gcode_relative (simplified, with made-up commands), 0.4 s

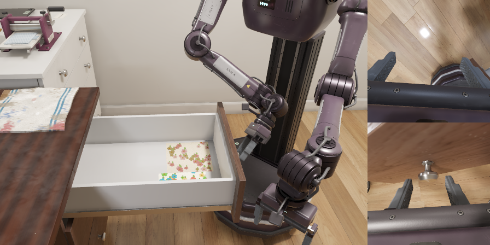R 349 67 613, 71 -14 -69, -61 -61 -50, 55. L 592 327 676, 0 0 -100, 0 -100 0, 110. Camera 1093 452 1331, -61 -53 -58, -66 75 1

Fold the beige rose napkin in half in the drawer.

T1 G91 G1 X-6.5 Y6.3 Z69.0 A4.3 B4.1 C-8.8 S55.0
T2 G91 G1 X-0.2 Y0.2 Z0.1
